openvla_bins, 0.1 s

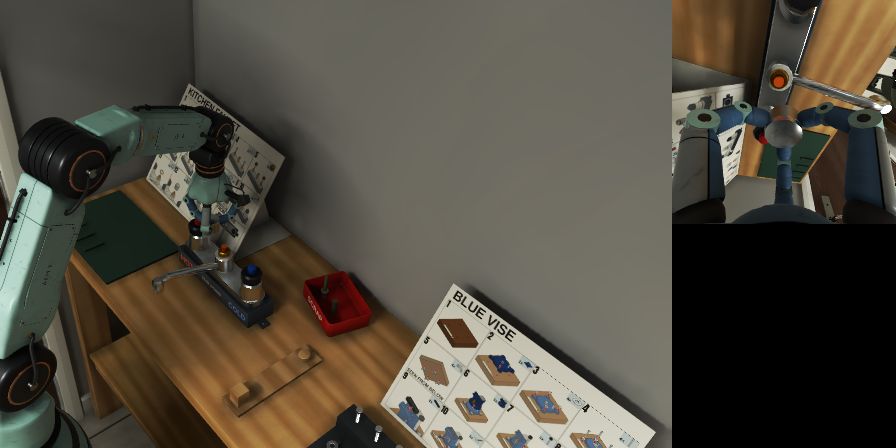R -279 4 1447, -11 77 63, -87 23 -43, 34, tips 0 -25 132, 21 13 132, -22 12 132. Base. Camera 1125, 11 -77 -63

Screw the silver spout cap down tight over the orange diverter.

133 135 130 129 121 122 35 128 128 128 128 128 128 128 128 128 128 128 128
